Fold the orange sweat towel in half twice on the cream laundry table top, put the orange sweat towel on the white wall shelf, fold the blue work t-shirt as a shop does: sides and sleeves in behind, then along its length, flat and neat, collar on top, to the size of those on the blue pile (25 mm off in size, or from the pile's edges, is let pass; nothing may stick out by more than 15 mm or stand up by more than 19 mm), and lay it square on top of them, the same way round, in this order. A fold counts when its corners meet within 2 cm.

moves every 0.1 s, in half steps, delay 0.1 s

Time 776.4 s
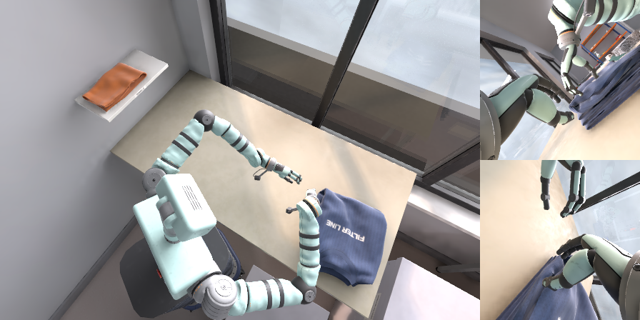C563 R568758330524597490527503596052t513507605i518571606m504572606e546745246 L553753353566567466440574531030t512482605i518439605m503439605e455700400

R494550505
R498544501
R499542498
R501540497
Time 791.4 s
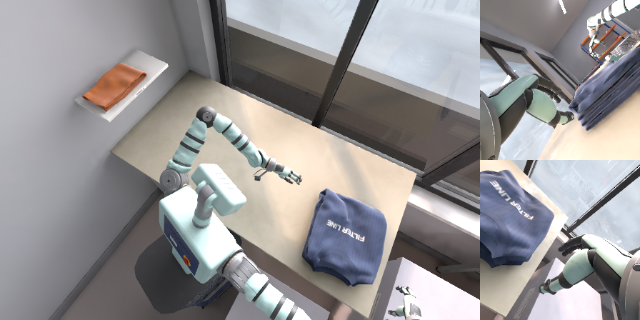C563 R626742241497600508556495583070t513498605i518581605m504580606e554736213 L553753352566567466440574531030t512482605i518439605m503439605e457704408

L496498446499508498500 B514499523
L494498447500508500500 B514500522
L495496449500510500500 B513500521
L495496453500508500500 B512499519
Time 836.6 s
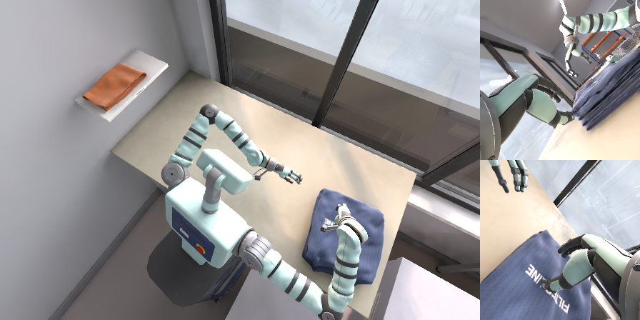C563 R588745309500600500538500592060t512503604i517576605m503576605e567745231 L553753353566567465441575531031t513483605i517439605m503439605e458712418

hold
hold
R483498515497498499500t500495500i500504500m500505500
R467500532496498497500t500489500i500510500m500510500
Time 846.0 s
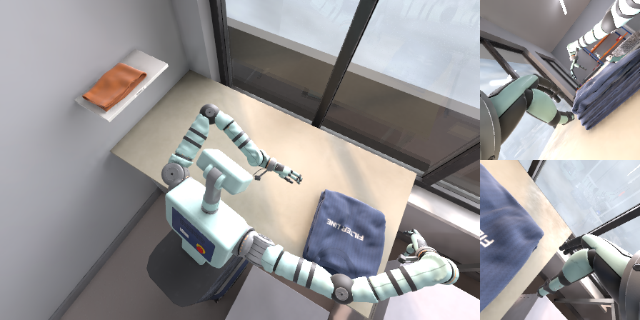C563 R648745283501600500543500591079t513493604i517585605m503586605e575730246 L553753353566567465441575530031t513483605i517439605m503439605e458712418

hold
R495514503501500502500t500499500i500501500m500501500
R495530507503500505500
R497538508502500508500
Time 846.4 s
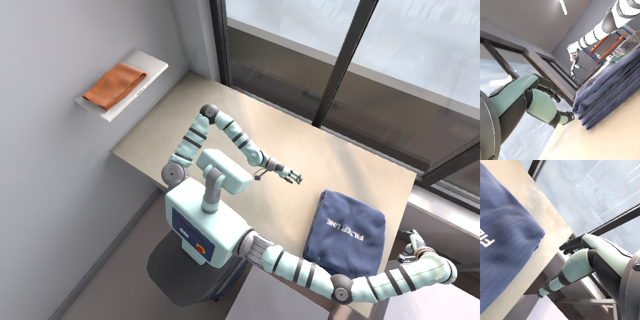C563 R648749284499600501543500590081t513492604i517587605m503586605e575732246 L553753353566567465441575530031t513483605i517439605m503439605e458712418

R497542508502500508500
R497546508504500509500
R496548504504500509500
R495546503503500505500
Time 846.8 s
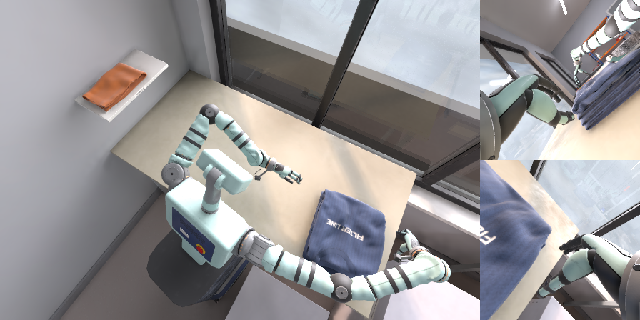C563 R648758286492600503542500591081t513492604i517586605m503586605e576736247 L553753353566567465441575531031t513483605i517439605m503439605e458712418

R492548502
R491546500
R491542500
R492540502
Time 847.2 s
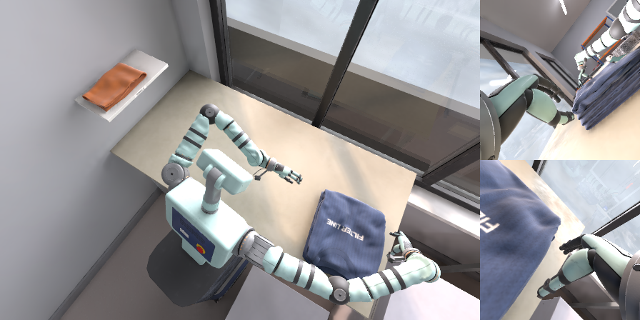C563 R648769287491600504542500591081t513492604i517586605m503586605e576742245 L553753353566567465441575531031t513483605i517439605m503439605e458712418

R492532502501500502500
R487512502
R484492504
R482484504
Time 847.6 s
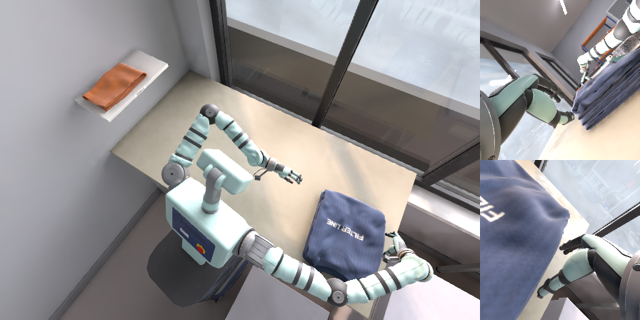C563 R646775287490599504542501591081t513492604i517586605m503586605e575746243 L553753353566567465441575531031t513483605i517439605m503439605e458712418

R482484504
R482486504
R480488505
R480488505
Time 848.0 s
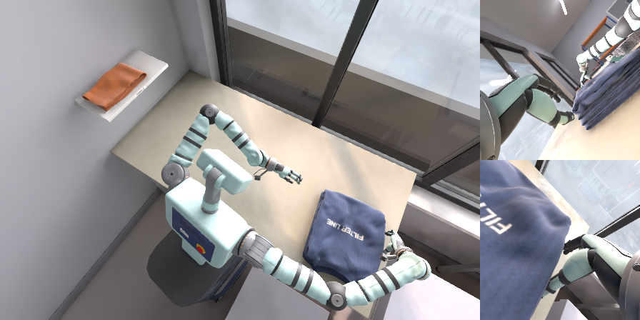C563 R643772289490599504542501591081t513492604i517586605m503586605e573745240 L553753353566567465441575531031t513483605i517439605m503439605e458712418

R479488504
R479488504
R480490505500500500500
R479492506i501500500
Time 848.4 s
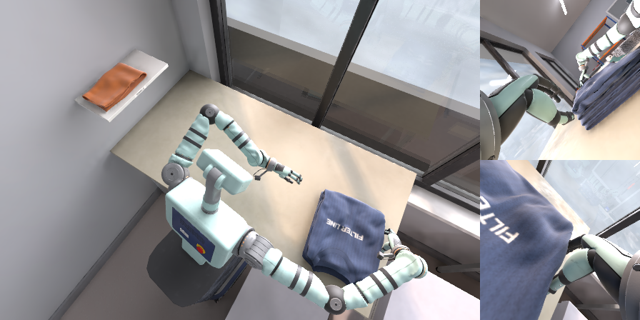C563 R640771290490599504543501590081t512492604i517586605m503586605e572745238 L553753353566567465441575531031t513483605i517439605m503439605e458712418

R477492507
R479492506t502499500
R479492506
R479492506i501501500
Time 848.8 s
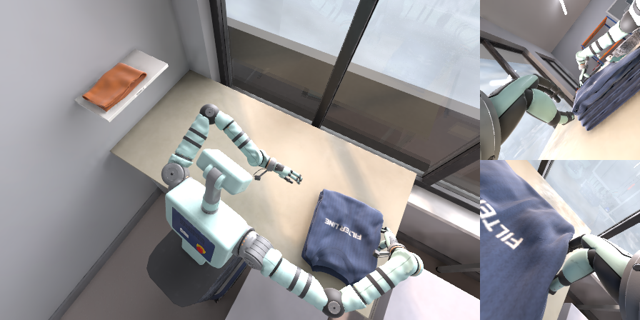C563 R636770291490599504543501590081t513492604i518585605m503586605e570746236 L553753353566567465441575530031t513483605i517439605m503439605e458712418

R480494505
Ri501502499m501500500
R494496501
hold
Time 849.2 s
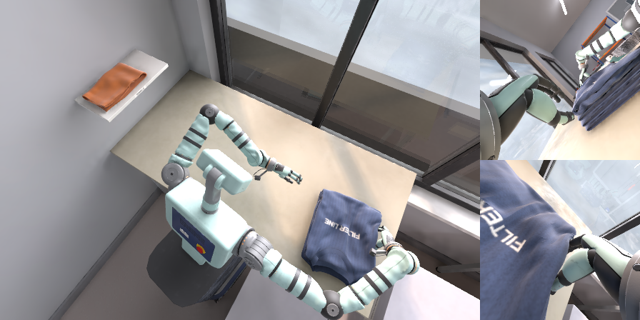C563 R634769292490599504543500590081t513492604i518586605m503587605e569746234 L553753353566567465441575531031t513483605i517439605m503439605e458712418

R496496500
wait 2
Rt500501500i499500500
R498496501
hold
Rt500499500
